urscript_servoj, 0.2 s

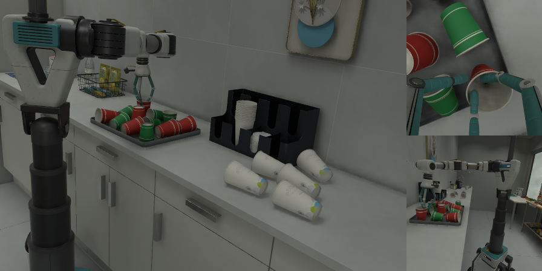R joints 85 25 -93 43 -92 79 -155, 736 -200 990, 9 -1 -100, 99 -11 9, 24, tips 0 -19 199, 16 9 199, -16 9 200. Torso joints 472. Base. Camera -1255 -539 1486, 95 0 -31, 3 -100 8
servoj([1.4829, 0.4369, -1.6154, 0.7528, -1.6096, 1.3721, -2.7110])
rq_move(220)
set_thumb([0.000, -0.019, 0.199])
set_index([0.016, 0.009, 0.199])
set_middle([-0.016, 0.009, 0.200])
set_torso([0.472])
set_base([0.000, 0.000, 0.0000])

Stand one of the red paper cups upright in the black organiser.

servoj([1.4779, 0.4342, -1.6158, 0.7490, -1.6109, 1.3663, -2.7116])
set_thumb([0.000, -0.019, 0.200])
set_middle([-0.017, 0.009, 0.199])
set_base([0.000, 0.000, -0.0001])
